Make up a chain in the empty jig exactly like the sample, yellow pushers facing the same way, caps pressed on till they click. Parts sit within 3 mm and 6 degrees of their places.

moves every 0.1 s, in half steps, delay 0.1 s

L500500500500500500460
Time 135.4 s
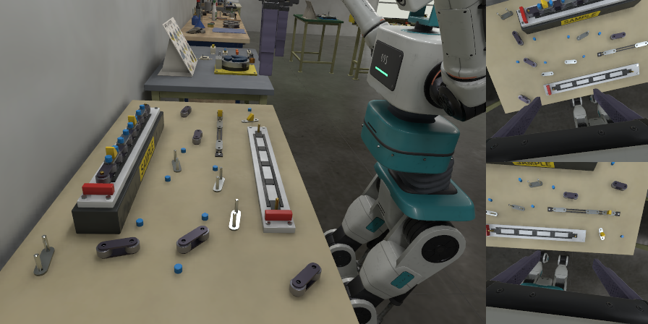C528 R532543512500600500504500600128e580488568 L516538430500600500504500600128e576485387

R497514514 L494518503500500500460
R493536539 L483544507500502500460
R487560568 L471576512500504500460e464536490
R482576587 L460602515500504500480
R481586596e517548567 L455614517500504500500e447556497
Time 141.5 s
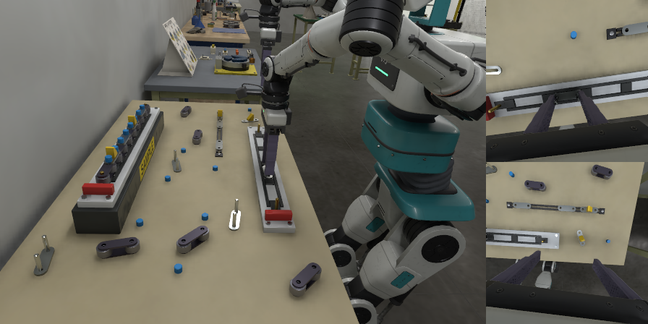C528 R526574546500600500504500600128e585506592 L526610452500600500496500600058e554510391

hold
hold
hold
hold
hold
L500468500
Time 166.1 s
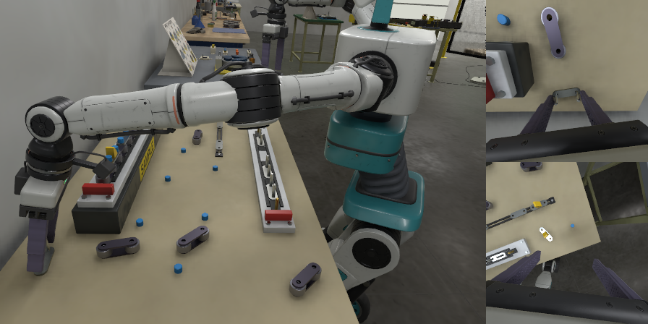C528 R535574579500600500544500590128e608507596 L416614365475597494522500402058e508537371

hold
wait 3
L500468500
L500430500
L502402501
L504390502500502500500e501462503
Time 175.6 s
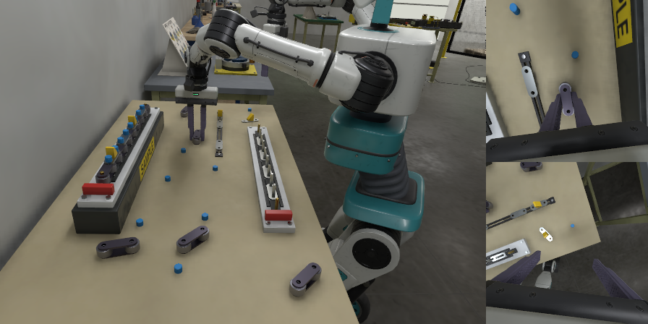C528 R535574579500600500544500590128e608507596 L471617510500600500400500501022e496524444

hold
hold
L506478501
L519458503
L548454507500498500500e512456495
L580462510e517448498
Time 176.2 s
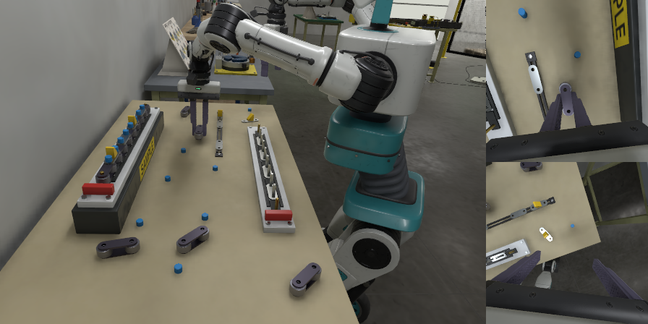C528 R535574579500600500544500590128e608507596 L474612510500600500400500500022e496521443

L604464512500496500500
L619460514
L623460514498496499500
L622460516
L610466514499498497500
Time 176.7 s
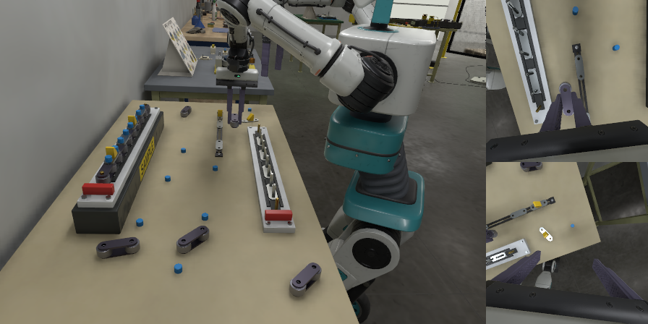C528 R535574579500600500544500590128e608507596 L508600514499600500400499497022e505504445

L591476511501498498500e530468520
L562504507501498498500e519484519
L532528503e506504519
L511524501
hold
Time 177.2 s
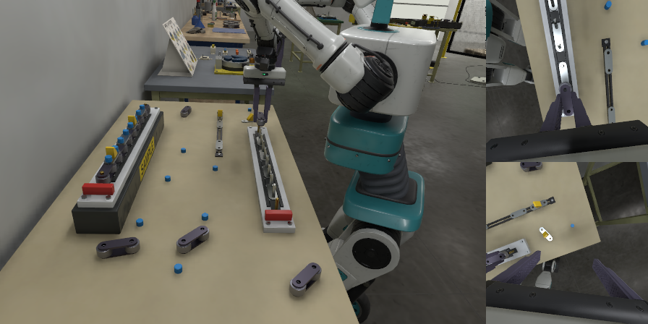C528 R535574579500600500544500590128e608507596 L523601515499600500400499496022e509500450

L499498502
hold
hold
L500502500
L500506500501498498500
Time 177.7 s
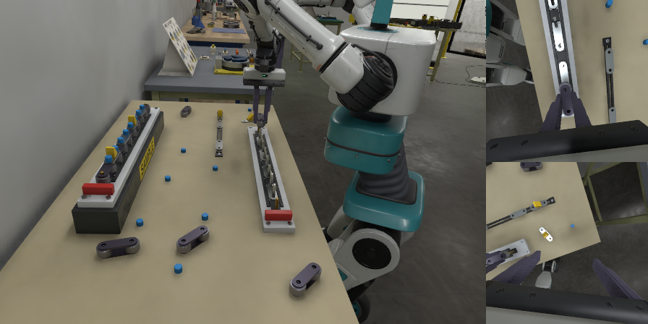C528 R535574579500600500544500590128e608507596 L523602516500600500400500496022e509501450

L500508500
L500510500
L500510500
L500510500
L500510500
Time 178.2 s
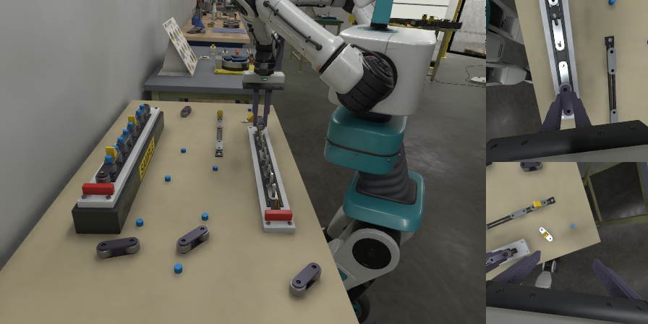C528 R535574579500600500544500590128e608507596 L523605516500600500400500495022e508502451

L500510500
L499510502
L499510502
L499510502
L499510502
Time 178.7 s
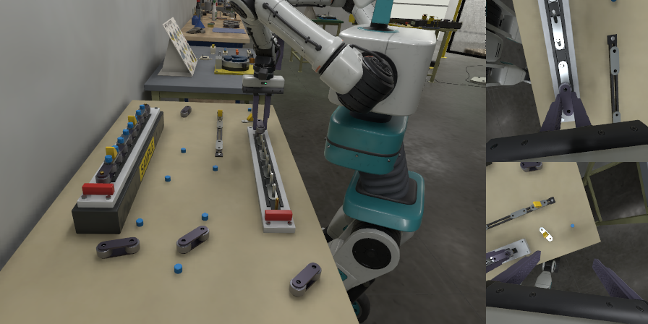C528 R535574579500600500544500590128e608507596 L523608516501600500400501495022e508504452

L499510502
L499510502
L499510502
L499510502
L499510502
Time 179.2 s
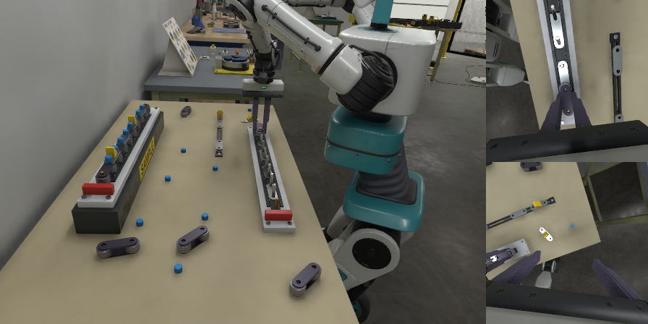C528 R535574579500600500544500590128e608507596 L523611516501600500400501495022e507505453

L499508502
L499504502
hold
hold
L500498500
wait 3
L500500500500500500510
L500500500500500500507
hold
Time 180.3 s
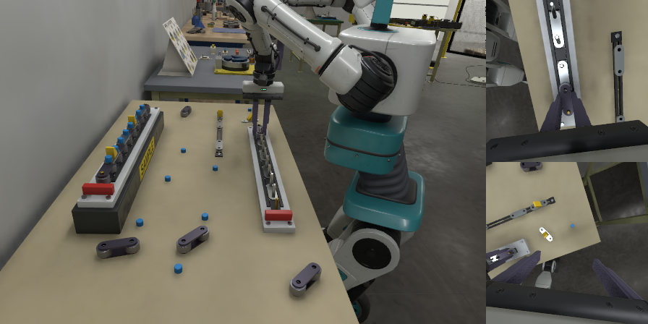C528 R535574579500600500544500590128e608507596 L523612516500600500400500495022e507506453

hold
hold
hold
hold
hold
L500470500
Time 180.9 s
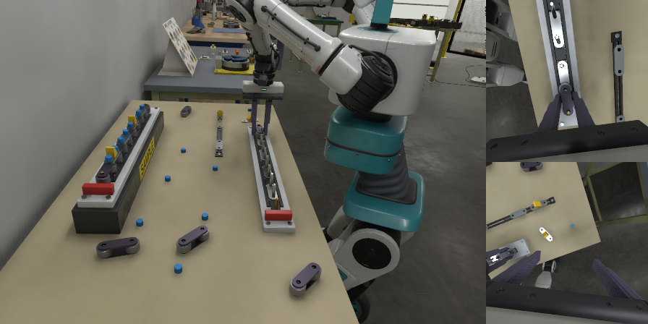C528 R535574579500600500544500590128e608507596 L523612516500600500400500495029e507506453

L497438496
L489422478500492500500
L478424455500484500509
L461450423500472500500
L447480398498462499500e494474400
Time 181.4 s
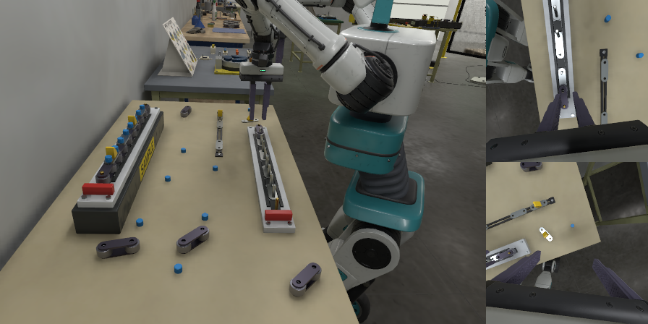C528 R535574579500600500544500590128e608507596 L518595506500600501402500482029e507496437

L442496386498460499500
L442498382498458499500
L440498381498456499500e489526373
L440500381497456501500e483562363
L438502380497456501500e491584362
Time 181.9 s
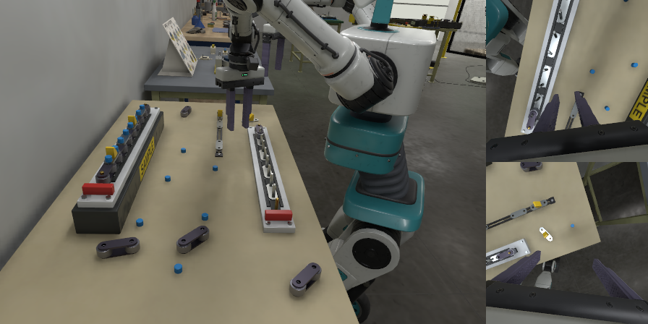C528 R535574579500600500544500590128e608507596 L503593477500600502415501448038e505497410

L438500380497456501500e507586370
L439498378497456501500e526572385
L437498379497456501500e537566402
L437500379496456500500e542566416
L439500378496456500500e542560432
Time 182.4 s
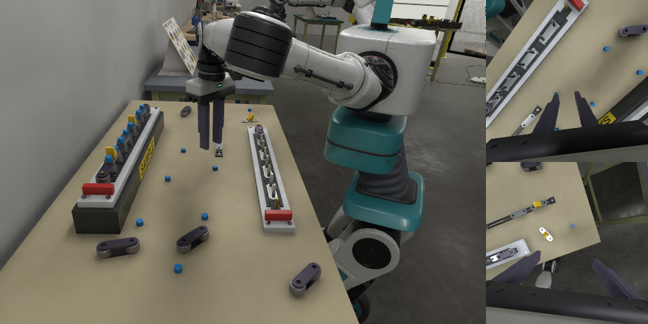C528 R535574579500600500544500590128e608507596 L484593441500600501447501415038e512522370

L437498379497456501500e547546441
L437498379497456501500
L437498379497456501500
L437498379497456501500
L438498377496456500500
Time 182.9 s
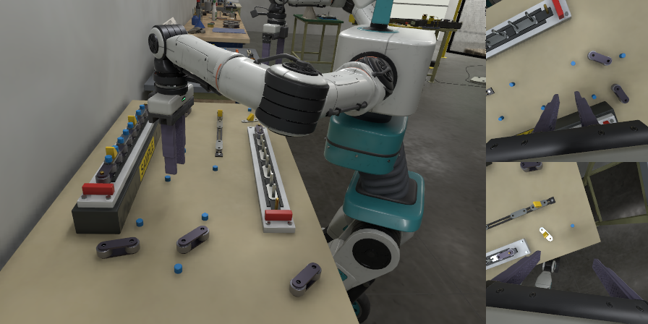C528 R535574579500600500544500590128e608507596 L467592408500600502487502401038e523534357

L438500377496456500500
L438500380497456501500
L442508386497460501500
L453536408497468501500
L466564435497476501500
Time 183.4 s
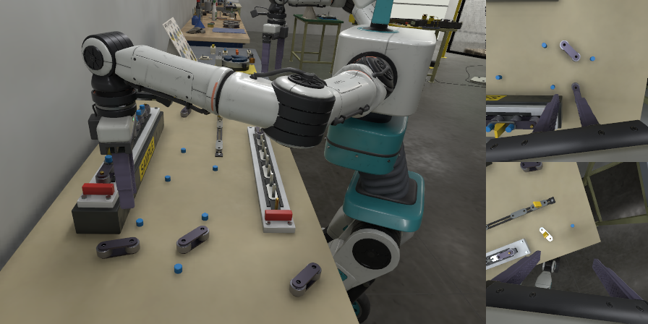C528 R535574579500600500544500590128e608507596 L452594380501600502523501403038e523536357

L480574465496486503500
L491566486496496503500
L497540496
hold
L498500499
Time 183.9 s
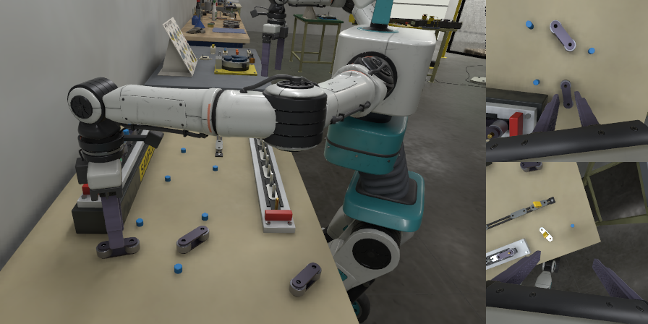C528 R535574579500600500544500590128e608507596 L449609373500600500531500405038e522538357

hold
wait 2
L500516500
L502530501
L502536501
L500532500500502500500
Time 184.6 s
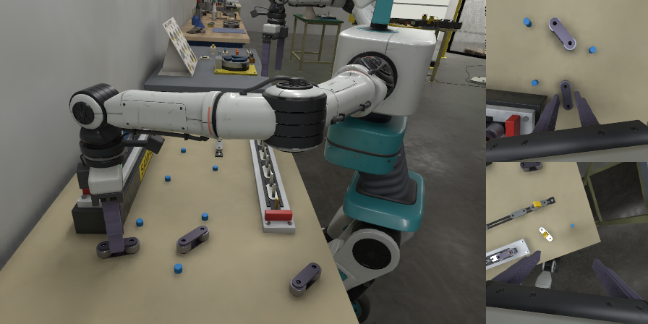C528 R535574579500600500544500590128e608507596 L449612373500600500531500405038e522538357

L500522500
L499510502500500500500
hold
hold
L501500498500500500472
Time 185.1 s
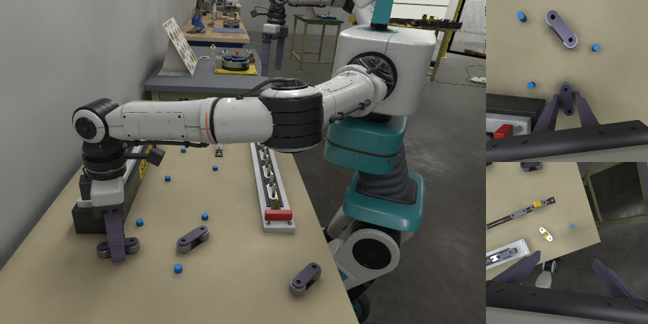C528 R535574579500600500544500590128e608507596 L449617373500600500530500405038e521539358

hold
hold
hold
hold
hold
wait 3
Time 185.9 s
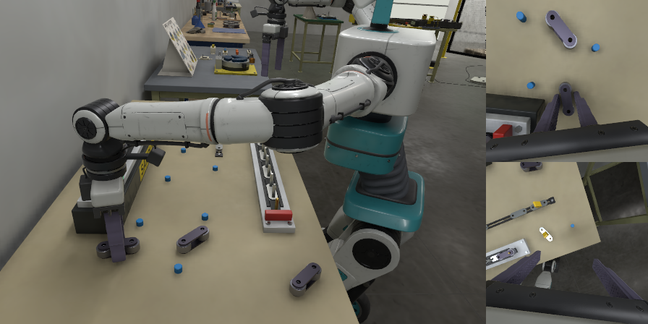C528 R535574579500600500544500590128e608507596 L449617373500600500530500405024e522539358

hold
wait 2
L500468500
L501432503
L507408513500506500500
L516400526500514500500
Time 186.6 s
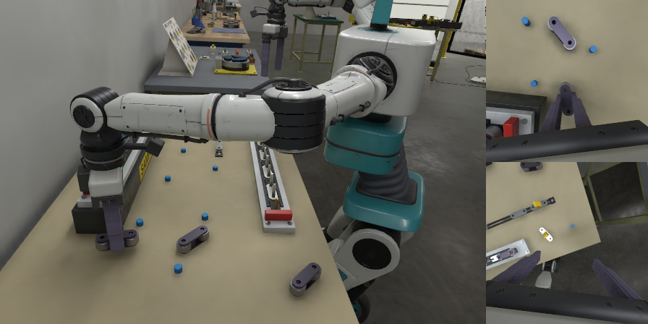C528 R535574579500600500544500590128e608507596 L449608374500600500530500404022e523538357

L534420556500528500500
L554448587501544498500
L565468604499552497500
L571478611501556498500
L572482612501556498500
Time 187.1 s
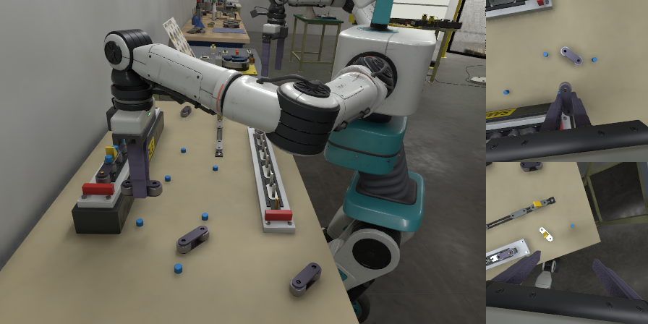C528 R535574579500600500544500590128e608507596 L460592391499600499499499400022e525538355

L572484612501556498500
L572484614501558498500e476472519
L572484614502558496500e471458525
L572482614502558496500e461458536
L572482614501556498500e455456547
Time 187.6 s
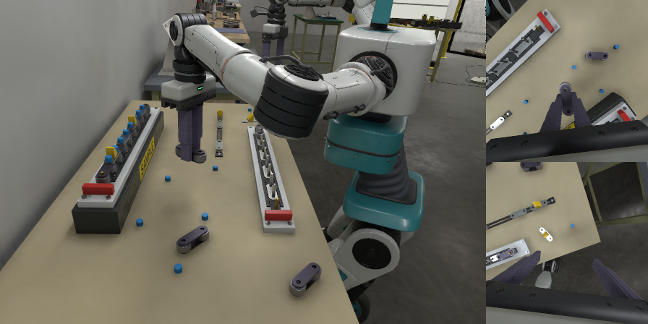C528 R535574579500600500544500590128e608507596 L480587422499600499447499415022e520532360

L572484614503556499500e453448559
L572484614504558497500e452444574
L573484615502558496500
L573484615501556498500
L572484614501556498500
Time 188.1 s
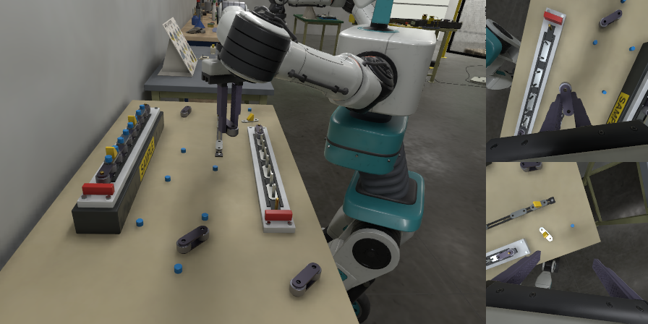C528 R535574579500600500544500590128e608507596 L502582456499600499408499460022e504515384

L572482614503558499500e470454615
L573482615504558497500e479458622
L573482615502556496500e488466627
L573484615501556498500e495476631
L571484611503556499500e505486624
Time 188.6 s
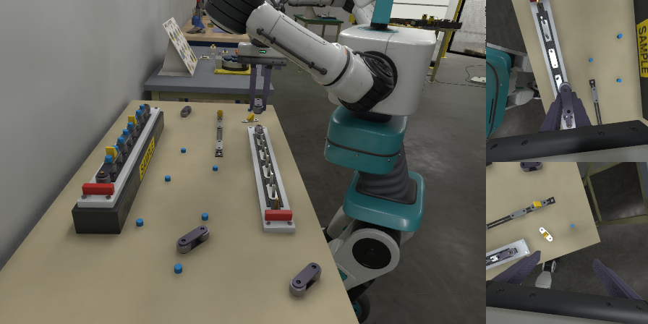C528 R535574579500600500544500590128e608507596 L520578483499600499400500509022e500505412

L558486591504546497500e513492601
L544490568504532497500
L524496537503518499500
hold
hold
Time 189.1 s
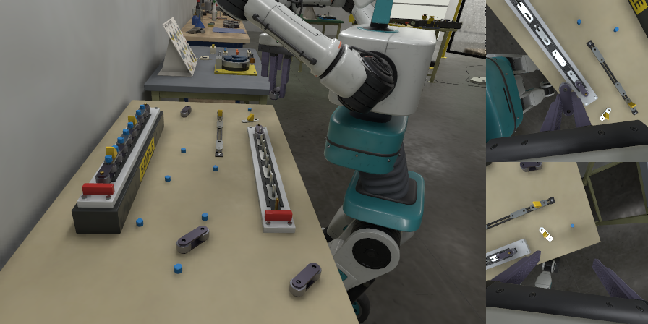C528 R535574579500600500544500590128e608507596 L534575504499600500410499544022e502503436

L502498501
L502498501 B500500501
B500500508
B500500520
B500500535
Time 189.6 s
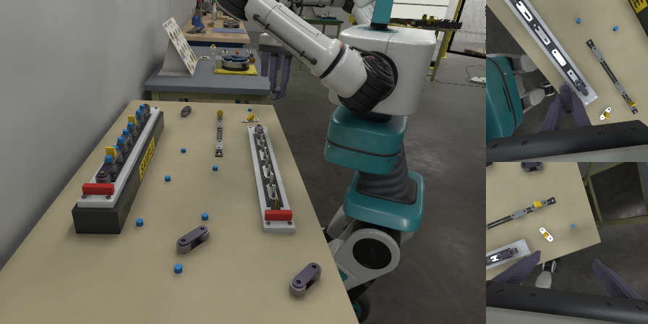C528 R533574578500600500543500590128e604507596 L533575503500600500410499543022e503503433

R497500496 B500500548
B500500558
L499498497 B500500565
B500500569
B500500570
